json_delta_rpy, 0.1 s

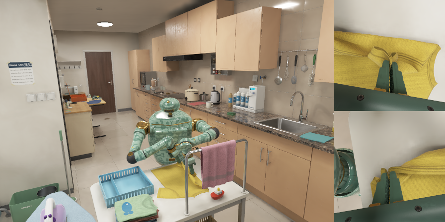R 338 33 49, -15 42 -89, 94 33 0, 4. L 579 85 84, -3 21 -98, 99 13 0, 4. Base. Camera 1888 -213 824, -97 10 -22, 11 99 -3

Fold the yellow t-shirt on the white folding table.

{"right": {"position": {"x": 1.1, "y": -3.5, "z": -2.4}, "rotation": {"roll": 1.7, "pitch": 1.0, "yaw": 0.1}, "grip": 0.05}, "left": {"position": {"x": 2.3, "y": -7.6, "z": -6.0}, "rotation": {"roll": 1.9, "pitch": 0.4, "yaw": -2.2}, "grip": 0.05}}
